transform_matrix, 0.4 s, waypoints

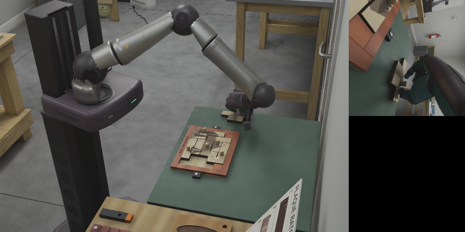R 450 332 28, -12 62 -77, -99 -13 5, 13, tips 15 27 124, 15 67 126, 6 43 73, -9 41 65, -21 38 59. Base. Camera 1142 -951 982, -51 66 -55, 81 59 -5
matrix: 0.071 -0.990 -0.124 0.450 -0.773 -0.133 0.621 0.332 -0.631 0.051 -0.774 0.028; gripper: 0.013; thumb: 0.015 0.027 0.124; index: 0.015 0.067 0.126; middle: 0.006 0.043 0.073; ring: -0.009 0.041 0.065; little: -0.021 0.038 0.059
base: 0.000 0.000 0.000

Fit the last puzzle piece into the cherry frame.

gripper: 0.002; thumb: 0.015 0.034 0.124; index: 0.016 0.057 0.126; middle: 0.006 0.043 0.074; ring: -0.010 0.041 0.066; little: -0.020 0.039 0.059
